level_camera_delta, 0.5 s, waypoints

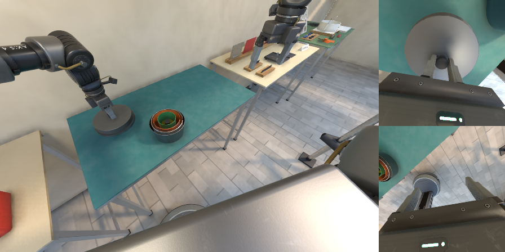R 283 211 472, 0 100 0, 96 0 29, 110. L -369 427 420, 0 100 0, 71 0 -70, 29. Base. Camera 559, 0 77 63, 100 0 0

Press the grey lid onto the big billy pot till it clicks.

R500500500 L648458520500426500471 B500500500
